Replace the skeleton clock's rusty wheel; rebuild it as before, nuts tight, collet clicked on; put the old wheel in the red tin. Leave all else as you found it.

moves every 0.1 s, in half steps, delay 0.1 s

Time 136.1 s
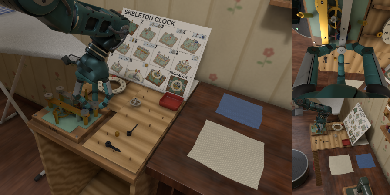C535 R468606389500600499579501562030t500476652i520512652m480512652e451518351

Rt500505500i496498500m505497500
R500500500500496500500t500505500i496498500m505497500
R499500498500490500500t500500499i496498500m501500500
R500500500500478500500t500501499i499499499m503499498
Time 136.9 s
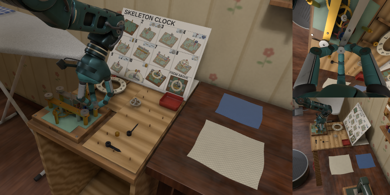C535 R468606390500600501541499591018t500482652i515509652m486508652e448517354

R499500498498390501500t500518491i480488487m520488487
R499500498500390500500t500519490i478487485m523487485
R499500498502390499500
R499500498502390499500
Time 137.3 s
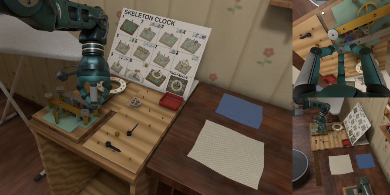C535 R468606390499600500475500597018t500482652i515509652m486508652e442521351

R499500498502390499500i478487486m522487486
R499500498502390499500
R500500500502390499500
R500500500502390499500
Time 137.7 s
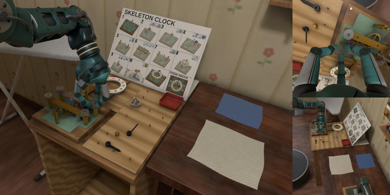C535 R468606389499600500409500542018t500482652i515508652m486508652e433530335

R502500499502390499500
R502500499503390500500
R502500499501394502500
R500500500503400500500
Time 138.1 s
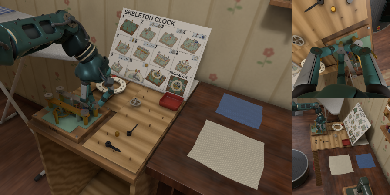C535 R468606389500600499406499466017t500482652i515508651m486508652e430534322

R500500500503420501500i479486486
R501500502503444500500i479486486m521487486
R501500502503468500500i479486486m521487486
Ri479486486m521486486
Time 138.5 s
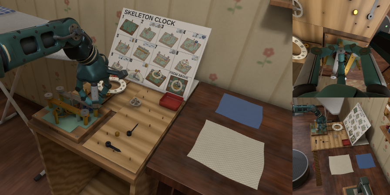C535 R468606389500600499432499427017t500482652i515508651m486508652e430534318

Ri479486486m521486486
Rt500515492i484489490m516489490
Rt500513494i487490492m513491492
Rt500505498i494496497m506496497
R501498502500502500500t500499500i500500501m501500500
R501496502500510500500i501500500m499500500
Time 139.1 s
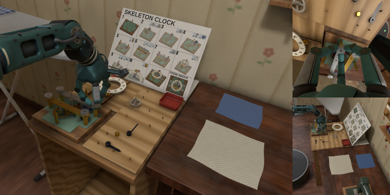C535 R468606389500600500436500423019t500482652i515509652m485509652e429534317

R501492502500518500500t500498500i501501500m499501500
R501488502500526503500t500498500i501501499m499501499
R500486500500536503500t500497500i502501499m498501499
R497490500500562500500
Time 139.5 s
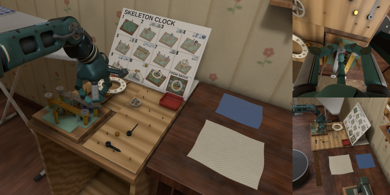C535 R468605389500600500428500431023t500479652i517510652m483510652e429534318

R498496501499590498500i502501500m497502500
R501500502499608498500t500499500i502501501
R501500502500616500500i502501501
R500500503500618500500m499501501
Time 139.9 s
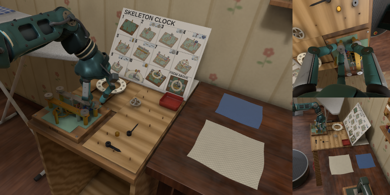C535 R468603389500600500400500491028t500477652i519511652m481511652e431532328

R500500503498618501500
R500500500498618501500
R500500500498618501500
R500500500498618501500
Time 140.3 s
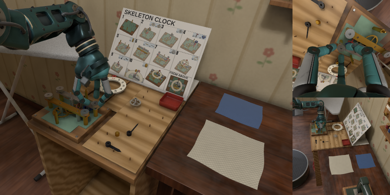C535 R468603389500600501426500568030t500477652i520512652m480512653e436527342

R500500500498618501500
R500500497500618503500
R502498499499616503500
R500498500499616503500
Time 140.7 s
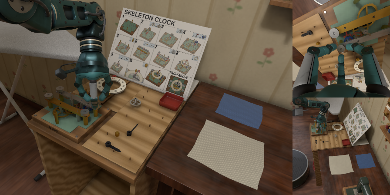C535 R468603389501600500501500600030t500477652i520512652m480512653e445520351

R500498500499618503500
R499500498500618500500
R502500499500618500500
R502502499501618502500
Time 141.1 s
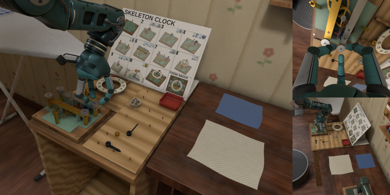C535 R468603389501600499574500567030t500477652i520512652m480512653e450520348

R502500499501618502500
R499500498500618500500
R500500500502618499500
R499502498502616499500
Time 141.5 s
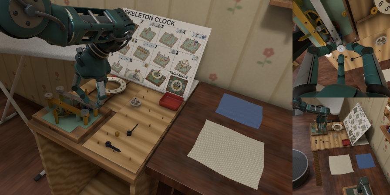C535 R468603389500600499599500489030t500477652i520512652m480512653e447527336

R500500497502616499500
R499500498502618499500
R500500500502618499500
R500502500502614499500
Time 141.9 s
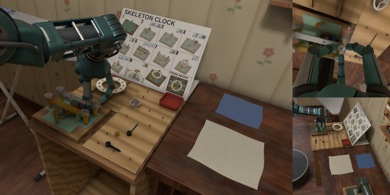C535 R468603389499600499559500419030t500477652i520512652m480512653e438533324

R500502500500610497500
R500504500500594497500
R500508500500566497500
R500514500500542497500
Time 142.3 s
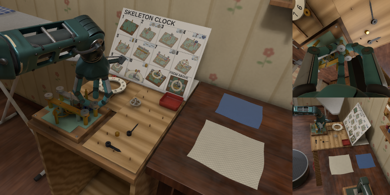C535 R468603389499600499497499400030t500477652i520512652m480512653e432534318

R500514500500528500500
R500510500500518500500
hold
hold
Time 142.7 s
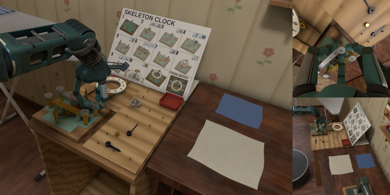C535 R468606389499600500474500404030t500477652i520512652m480512653e431534317

hold
Rt500505500i496498500m505497500
R500500500500498500500
Rt500505500i496497500m505497500
R500500500500496500500t500505500i496497500m505497500
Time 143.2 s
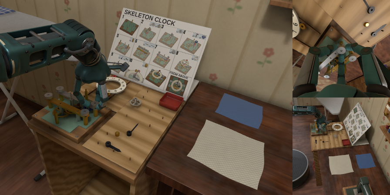C535 R468606389500600500474500404024t500480653i518510653m482510653e431534317

R500500500500490500500t500501499i499499499m502499499
R502500499500480500500t500505498i494496497m507496497
R500502497500450500500t500508496i489493494m512493493
R502500499500420500500t500511495i486492493m514492492
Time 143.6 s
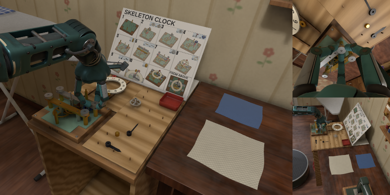C535 R468606389500600500481500402021t500481653i517510653m484509653e431534317

R502500499500400500500t500511495
R503500501500392500500i487492493
R503498501501386502500
R503498501501386502500
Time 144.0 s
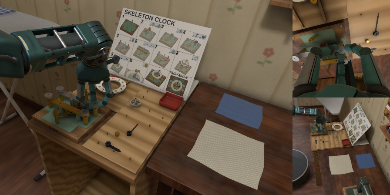C535 R468606389501600499543499410018t500482652i516509652m485508652e437533323

R501500502500386500500
R501498502498386501500
R501498502498384501500
R501498502498384501500
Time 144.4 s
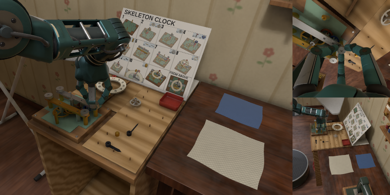C535 R468606389500600500598500478018t500483652i516509652m485508652e448526337

R501498502498386501500
R500498503498386501500
R500498503498386501500
R500498503500384500500
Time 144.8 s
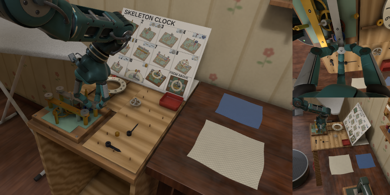C535 R468606389500600500588500547018t500483652i516509652m485508652e451520347

R500498503499384498500
R498498501499386498500
R497500502499386498500
R497500502499384498500
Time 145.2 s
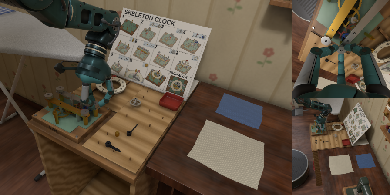C535 R468606389500600501528500596018t500483652i516509652m485508652e448518354

R498500501499384498500
R497500500500386500500
R497500500502386499500
R497500500500384497500
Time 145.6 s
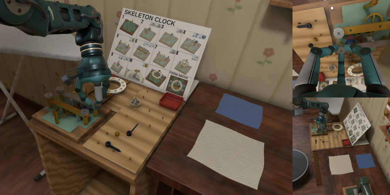C535 R468606389499600500450499587018t500483652i516509652m485508652e439524347

R497500500500384497500
R497500500502386499500
R499500498502386499500
R499500498502386499500
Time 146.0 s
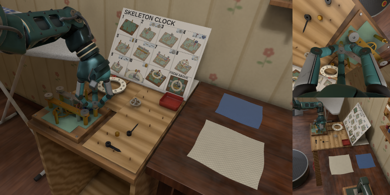C535 R468606390499600500403499524018t500482652i516509652m486508652e433531333

R499500498502388499500
R499500498502394499500
R499500498502410499500
R501500497502434499500
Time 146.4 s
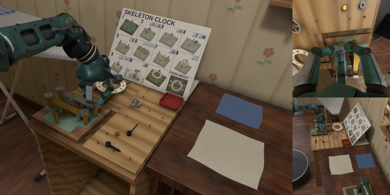C535 R468606390499600499414499449018t500482652i516509652m486508652e430534321

R501500497503458501500
hold
hold
hold
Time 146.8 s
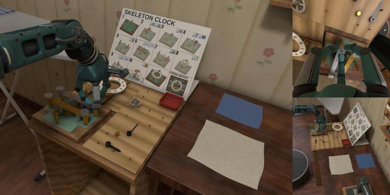C535 R468606390500600500436500423018t500482652i516509652m485508652e430534318

Rt500506497i493495496m507496496
R502498499500502500500t500501500i499499500m501500500
R502494499500510500500t500499500i501500500m499500500
R500490500500518500500t500498500i501501500m499501500
R500486500499528498500t500498499i502501499m499501499
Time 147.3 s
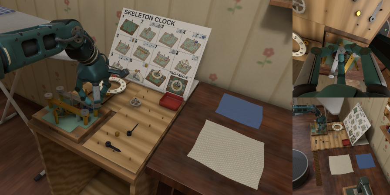C535 R468606389499600500434500425021t500481653i517510653m484509653e430534318

R500486500500540500500t500498499i502501499m498501499
R500490500500568500500t500497500i503502500m496502500
R498496501500594500500
R500500503499610498500
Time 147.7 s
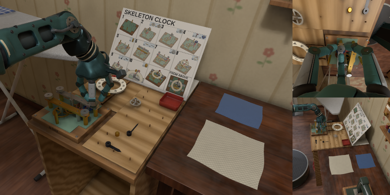C535 R468603389499600500410499456027t500478652i519511652m481511652e430534322

R501500504499616498500
R502500503500618500500t500499500
R501500502498618501500
R500500500498618501500
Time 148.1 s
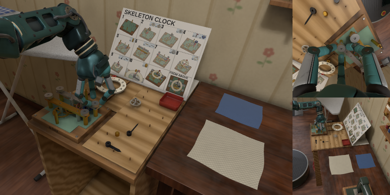C535 R468603390500600501403500526030t500477652i520511652m480512652e432531332

R500498500498618501500
R500500500498618501500
R500500500498618501500
R500500500498616501500
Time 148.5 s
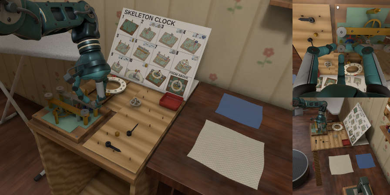C535 R468603389501600500464500593030t500476652i520512652m480512652e441522349

R502498499500616503500
R502498499501618502500
R502500499501618502500
R500500500500618500500
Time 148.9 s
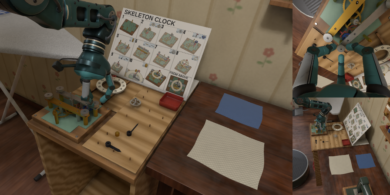C535 R468603389501600500545500589030t500476652i520512652m480512652e449519351

R500500500501618502500
R500500500501618502500
R502500499501618502500
R502500499500618500500
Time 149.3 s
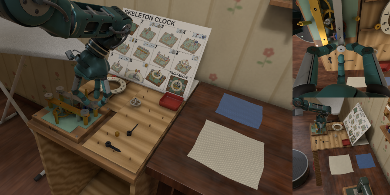C535 R468603390500600500596500527030t500476652i520512652m480512652e450524342

R500500497500618500500
R499500498502616499500
R499502498502616499500
R499502498502618499500
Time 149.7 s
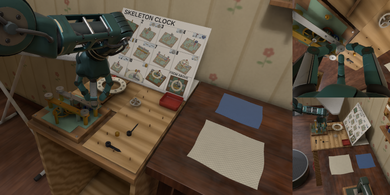C535 R468603389500600499585500447030t500476652i520512652m480512652e442530329

R499500498502618499500
R500500500500614497500
R500500500500608497500
R501504502502588499500
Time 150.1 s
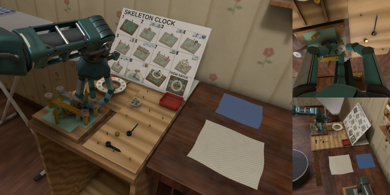C535 R468603389499600499528499404030t500476652i520512652m480512652e435533321

R500510500502562499500
R500514500500540497500
R500514500499526498500
R500510500499514498500
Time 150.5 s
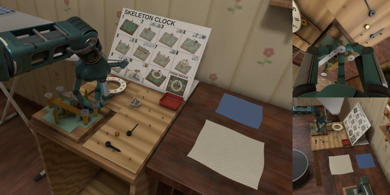C535 R468605389499600500479500402030t500476652i520512652m480512652e431534317

hold
hold
R500498500500500500500
hold
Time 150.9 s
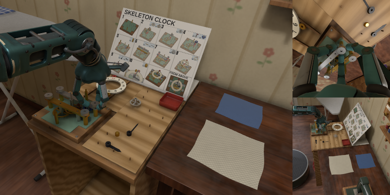C535 R468606389500600500473500404030t500476652i520512652m480512652e431534317

Rm501499500
Rt500504500i496498500m504498500
R500500500500498500500
Rt500504500m504497500
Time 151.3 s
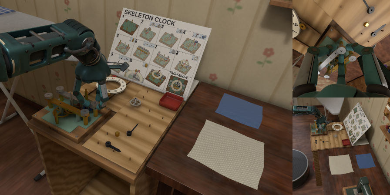C535 R468606389500600500473500404027t500478652i519511652m482511653e431534317

R500500500500498500500t500504500i499499500m505497500
R500500500500492500500t500504500i501500500
R500502500500484500500t500502500m500500499
R500502497500460500500t500503499i494497498m505497497
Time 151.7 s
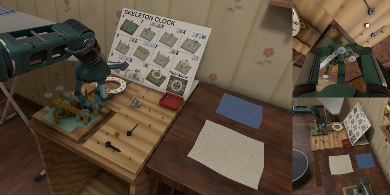C535 R468606390500600500477500403022t500482653i518510653m484509653e431534317

R500502497500428500500t500506496i489494495m510494494
R502500499500406500500t500508496i488493494m512493494
R500500500501394502500t500510495i489494494m513493493
R500500500499388503500t500510495i488493494m514492493
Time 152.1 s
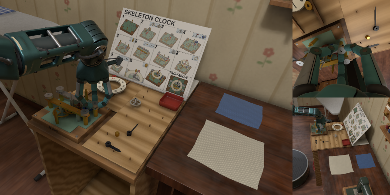C535 R468606389501600500529499404019t500482652i516509652m485509652e434534320

R500500500498386501500
R500500500500386500500
R502498499501386502500
R501498502500386503500
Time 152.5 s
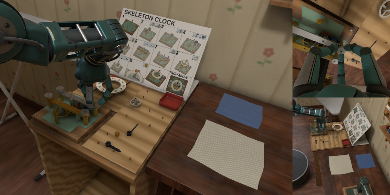C535 R468606389501600500589500454019t500482651i516509652m485509652e443530330

R501500502498386501500
R501500502500386500500
R501498502500386500500
R501498502499388498500
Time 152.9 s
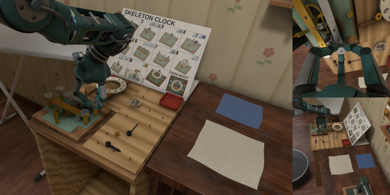C535 R468606389500600501591500542019t500482651i516509652m485508652e451521347

R500500503499388498500
R500500503499386498500
R498500501500386500500
R498500501500386500500
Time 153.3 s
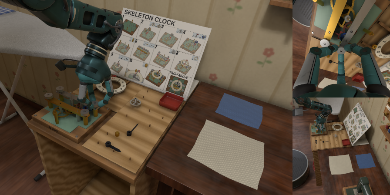C535 R468606389500600500542500591019t500482651i516509652m485509652e450517353

R498500501500386500500
R498500501500386497500m513491493
R498500501502384499500m513491493
R498500501502386499500m513491493
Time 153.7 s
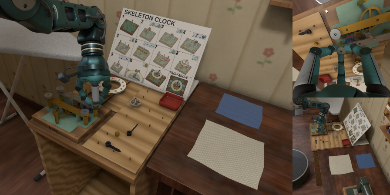C535 R468606389499600500455500589019t500482651i515509652m485509652e440523348

R498500501502386499500m513491493
R498500501503384498500m513491493
R498500501503384498500m513490493
R498500501502386499500m513490492
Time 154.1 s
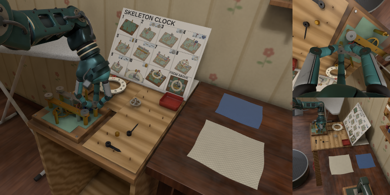C535 R468606389499600499408499539019t500482651i515509652m485509652e434529338

R497500500502386499500m513490492
R499500498503388500500m513490493
R499500498504392499500i489493494m512490493
R499500498504404499500m512490493
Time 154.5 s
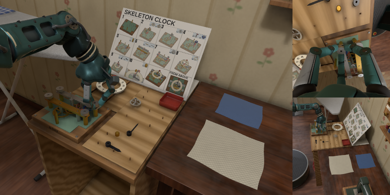C535 R468606389499600498412499453019t500482651i515509652m485509652e430534322

R499500498504426499500m512490493
R500500500503450501500m512490493
R500500500503474501500m512490493
Rm512489493
